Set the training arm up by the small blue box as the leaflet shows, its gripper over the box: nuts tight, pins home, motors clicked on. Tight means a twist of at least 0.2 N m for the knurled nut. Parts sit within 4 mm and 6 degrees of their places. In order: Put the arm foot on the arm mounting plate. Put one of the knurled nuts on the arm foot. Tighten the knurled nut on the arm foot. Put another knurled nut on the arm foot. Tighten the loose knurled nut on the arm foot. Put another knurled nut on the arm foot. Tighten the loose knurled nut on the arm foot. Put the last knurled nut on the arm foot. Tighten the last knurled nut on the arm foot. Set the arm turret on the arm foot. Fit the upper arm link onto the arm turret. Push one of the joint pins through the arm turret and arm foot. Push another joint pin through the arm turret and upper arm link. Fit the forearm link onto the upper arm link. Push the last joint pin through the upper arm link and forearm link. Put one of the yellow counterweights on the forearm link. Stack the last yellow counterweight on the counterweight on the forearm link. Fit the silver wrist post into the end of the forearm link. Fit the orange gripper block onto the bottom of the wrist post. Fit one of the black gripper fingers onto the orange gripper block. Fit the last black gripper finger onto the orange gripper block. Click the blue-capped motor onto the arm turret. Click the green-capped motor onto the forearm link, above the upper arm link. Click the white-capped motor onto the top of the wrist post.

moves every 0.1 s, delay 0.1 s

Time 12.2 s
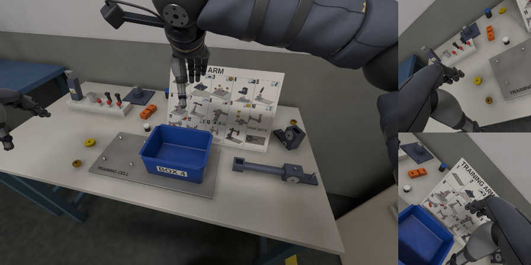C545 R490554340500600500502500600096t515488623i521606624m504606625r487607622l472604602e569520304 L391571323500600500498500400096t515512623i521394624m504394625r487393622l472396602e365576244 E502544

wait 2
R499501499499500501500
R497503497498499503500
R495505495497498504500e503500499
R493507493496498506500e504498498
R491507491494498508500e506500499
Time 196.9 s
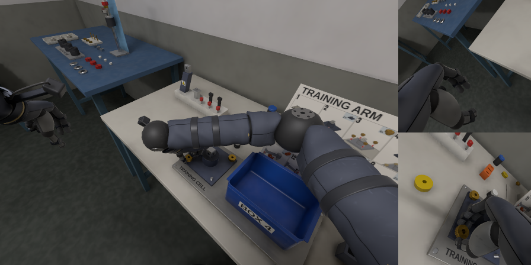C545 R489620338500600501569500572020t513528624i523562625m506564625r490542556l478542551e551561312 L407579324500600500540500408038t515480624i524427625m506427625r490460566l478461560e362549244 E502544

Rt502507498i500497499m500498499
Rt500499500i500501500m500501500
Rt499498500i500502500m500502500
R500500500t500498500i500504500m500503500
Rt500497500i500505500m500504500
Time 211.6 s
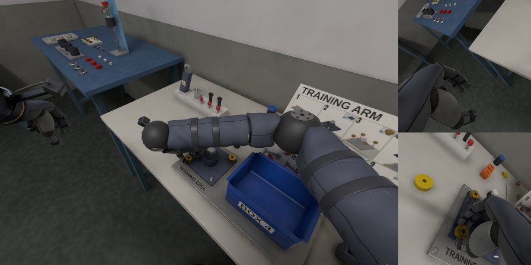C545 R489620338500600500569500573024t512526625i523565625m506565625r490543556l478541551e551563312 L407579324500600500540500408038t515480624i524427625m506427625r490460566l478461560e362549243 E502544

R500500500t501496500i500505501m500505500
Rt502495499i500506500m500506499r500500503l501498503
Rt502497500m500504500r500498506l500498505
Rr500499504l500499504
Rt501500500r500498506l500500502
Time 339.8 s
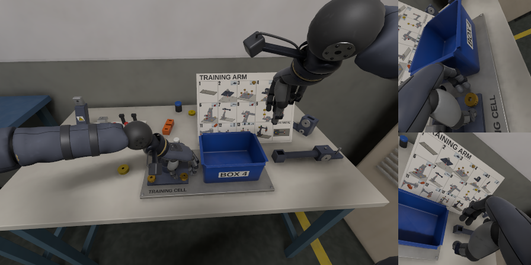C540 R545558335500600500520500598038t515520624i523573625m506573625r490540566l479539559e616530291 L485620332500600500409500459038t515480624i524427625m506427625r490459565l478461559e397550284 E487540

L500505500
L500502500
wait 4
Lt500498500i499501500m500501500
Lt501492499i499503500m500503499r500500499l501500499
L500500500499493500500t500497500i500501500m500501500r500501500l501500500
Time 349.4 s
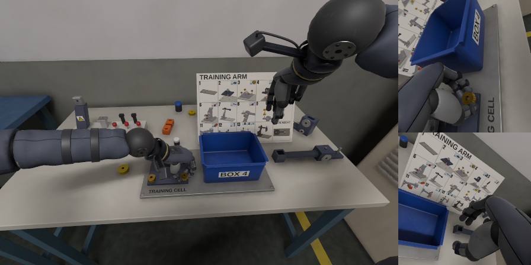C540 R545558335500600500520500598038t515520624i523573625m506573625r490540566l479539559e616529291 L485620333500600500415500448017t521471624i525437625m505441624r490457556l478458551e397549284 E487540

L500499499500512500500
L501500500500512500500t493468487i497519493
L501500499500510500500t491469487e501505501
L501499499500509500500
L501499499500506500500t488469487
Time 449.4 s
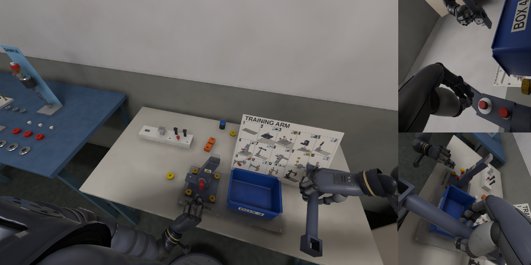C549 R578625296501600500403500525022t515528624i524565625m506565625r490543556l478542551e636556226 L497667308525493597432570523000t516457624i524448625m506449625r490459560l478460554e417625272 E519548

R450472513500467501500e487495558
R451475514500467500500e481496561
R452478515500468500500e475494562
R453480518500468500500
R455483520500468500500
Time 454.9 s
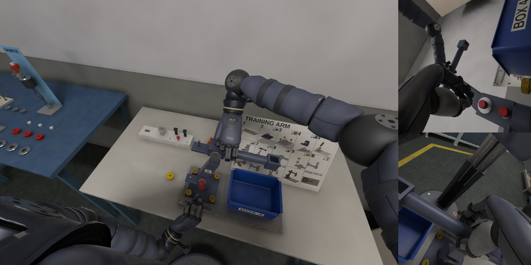C549 R525614327503600500477501403020t516529624i524564625m507564625r490543556l478542551e576557294 L497667308525493597432570523000t516457624i524448625m506449625r490459560l478460554e418625273 E519548

hold
hold
R498504501498500498500
R497510501497501496500
R498510500498501497500
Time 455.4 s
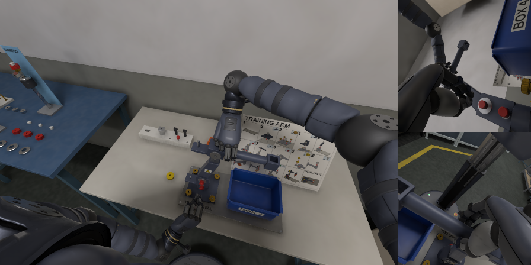C549 R524618327506600498476499403020t516529624i524564625m507564625r490543556l478542551e572559294 L497667308525493597432570523000t516457624i524448625m506449625r490459560l478460554e417625273 E519548

R499506500
R500504499
R500504499500500500500t504529488
hold
R499500500
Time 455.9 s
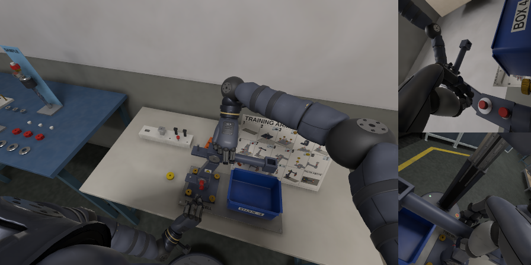C549 R524620327507600497476499403020t516529624i524564625m507564625r490543556l478542551e571561294 L497667308525493597432570523000t516457624i524448625m506449625r490459560l478460554e417625273 E519548

hold
hold
R500504500
R500511500e498504500
R500512500e498503500
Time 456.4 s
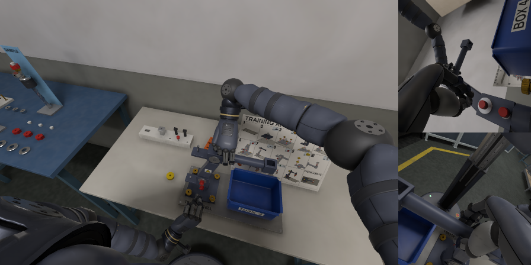C549 R524623327507600497476499403020t517529624i524564625m507564625r490543556l478542551e571562294 L497667308525493597432570523000t516457624i524448625m506449625r490459560l478460554e417625273 E519548

R500509500
R500506499
R500505499
hold
hold
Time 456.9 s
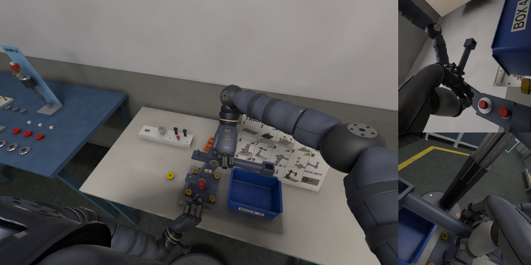C549 R524627327506600497476499403020t517529624i524564625m507564625r490543556l478542551e570564294 L497667308525493597432570523000t516457624i524448625m506449625r490459560l478460554e417625273 E519548

hold
R499502500t502515496i499493498m499493497
Rt500499500i500499500m500499500
Rt500499500i500502500m500501500
Rt500498500i500503500m500503500
Rt500497500i500504500m500504500
Rt499492500i500507500m500508500r500499502l500499501
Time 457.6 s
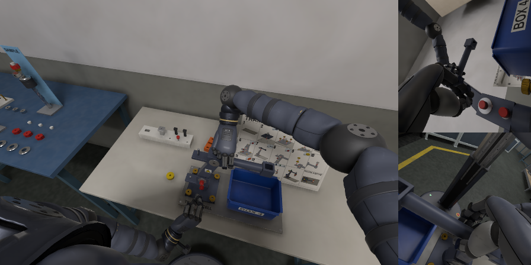C549 R524627327506600497476499403026t517526624i524567625m507567625r490543556l478542551e570564294 L497667308525493597432570523000t516457624i524448625m506449625r490459560l478460554e417625273 E519548

R500502500i500507500m500507500r500497504l500500503
Rt499495500m499507500r500498508l501498505
Rt499498500i499502500m499504500r500499507l500499503
Rr500500507l501498504
R500498500r500500507l501499504
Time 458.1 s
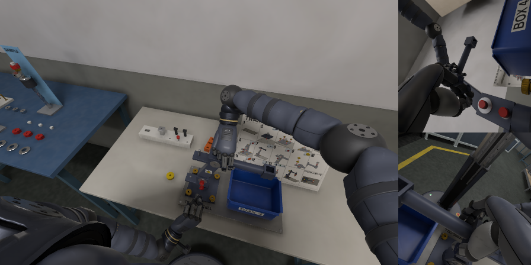C549 R524627327506600497476499403041t516519624i524575625m507576625r490540563l478540556e570564294 L497667308525493597432570523000t516457624i524448625m506449625r490459560l478460554e417625273 E519548

R500490500m499500501r500501507l501499503
R500480500m500499501r500502506l500500502
R500473499r500501500
R500473499m500498500r500500498e502483502
R500477500r500499496
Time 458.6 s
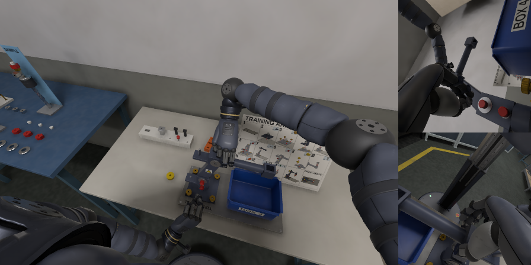C549 R525618327507600497476499403042t515518624i523575625m506576626r490541570l479539559e572558295 L497667308525493597432570523000t516457624i524448625m506449625r490459560l478460554e418625273 E519548

R500485500r500500498
Rr500500498
R500499500
hold
hold
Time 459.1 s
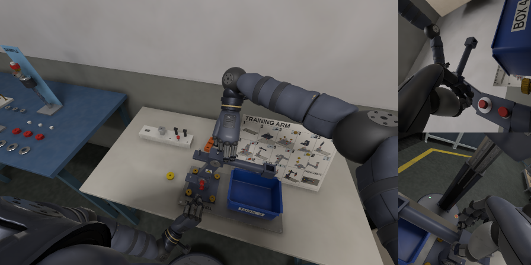C549 R524613327507600497476499403041t515518624i523575625m506575626r490540566l479539560e572556295 L497667308525493597432570523000t516457624i524448625m506449625r490459560l478460554e418625273 E519548

R502499489500507500500 L500488501498498501500t500499500i499500500m500499500r500500501l500500501
R505498477500515500500 L499474503497496501500t500507501i501492501m500492501r500500502l500500502
R512498467500522501500 L499461505496494501500t500517501i501486501m500485500r500499503l500500503
R518499461501528501500e561500473 L500451506494492501500t499519500i500483500m500482500r499499503l500500502
R524502460501531501500e564499464 L500444509493490501500i499487499r500500502l500500502
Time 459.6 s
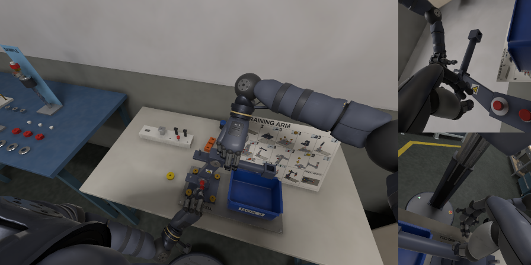C549 R529612314506600497447500415041t515518624i523575625m506575626r490540566l479539560e593556287 L497652310516501599429570511019t515470625i525436626m506436625r490458563l478460557e407619274 E519548

R528505462500533502500e564500455 L498440512492489501500m500493500r500500502
R531508465500534502500 L497440514490488501500t500503500r500501501
R534510468500534501500 L497440517490487500500r500501501e492495502
R536511472501534501500 L496440521489485499500r500501501l501501501e503499504
R538513475501533501500 L495442524488483498500e514507505
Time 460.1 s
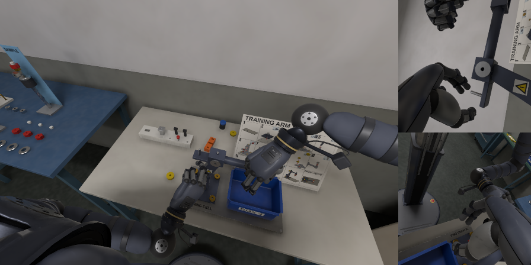C549 R546617296501600496407500463041t515518624i523575625m506575626r490540566l479539560e624557258 L494620320491520598430568480034t515478624i523429625m506429625r490459565l478460558e401615276 E519548

R540515478500533501500 L495444529487481497500e529516508
R540517481501533500500 L493447534485479496500e545520514
R541518485501533500500 L491453539483476494500e560520521
R541519489501533500500 L490459543483475492500e572515526
R541522492501533499500 L489469546483474490500e579513518
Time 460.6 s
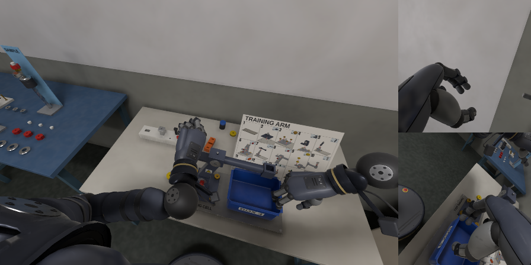C549 R569626287499600498403499526041t515518624i523575625m506575626r490540566l479539560e637557223 L488594338459549577454561436034t515478624i523429625m506429625r490459566l479461559e427624285 E519548

R541523496501533499500 L488479547483474489500e578506514
R540524502501533499500 L487490548484474487500
R539526507500533499500 L486500548486474485500
R534526513500530499500 L485511549488473484500
R529525517501527499500 L485521549489473483500
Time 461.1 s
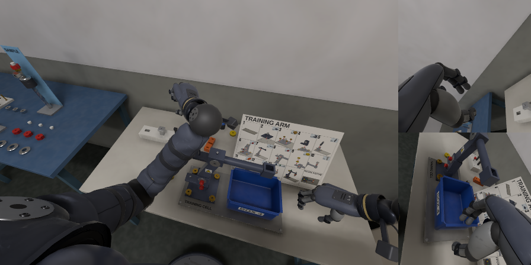C549 R590640289499600499436500577041t515518624i523575625m506575626r490540566l479539560e637558208 L480591362448578534507543410034t515478624i523429625m506429625r490459566l479461559e458620296 E519548

R521520517501520499500 L485532547491474482500
R513514513501513499500 L485540544494475483500
R506507508501507499500 L486546538496477484500
L488551533497479484500e508492506
L489555528499481486500e504495505
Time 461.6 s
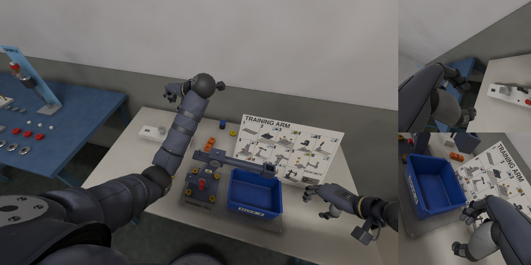C549 R597647295500600500456499590041t515518624i523575625m506575626r490540566l479539560e637560210 L473614383469595504556522420034t515478624i523429625m506429625r490459566l479461559e468614301 E519548

L490556525500483488500e497496506
L492558521501485489500e493497507
L492559518501486489500e495497505
R500500500 L492561515501487490500
L494560512502488492500
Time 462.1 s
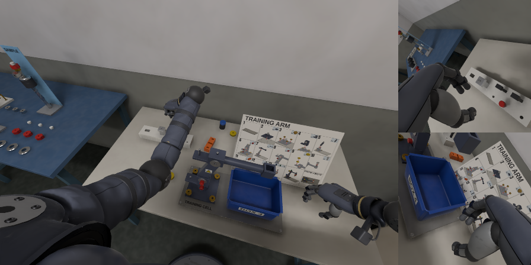C549 R597646295500600501455499590041t515518624i523575625m506575626r490540566l479539560e637560210 L469645394490599498579507439034t515478624i523429625m506429625r490459566l479461559e467611304 E519548

L496555509502490493500
L497547506502492494500
L497535504502494496500
L498524502501496498500
L499512501501498499500
